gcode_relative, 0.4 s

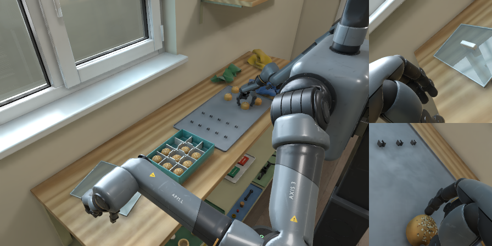R 487 -414 31, 0 -1 -100, 92 39 0, 30, tips 16 14 124, 26 79 125, 6 43 75, -13 41 67. L 399 539 168, 0 0 -100, -100 0 0, 29, tips 17 -24 123, 26 -70 125, 6 -70 124, -13 -40 67. Base. Camera -57 740 801, 52 -62 -59, -77 -64 -1

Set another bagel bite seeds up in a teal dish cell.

T1 G91 G1 X0.1 Y0.2 Z-1.6 A0.0 B0.0 C0.0 S21.9
T1 M100 (thumb) -0.1 5.8 0.0
T1 M100 (index) -0.6 -4.7 0.0
T2 G91 G1 X0.0 Y0.0 Z0.0 A0.0 B0.0 C0.0 S29.3
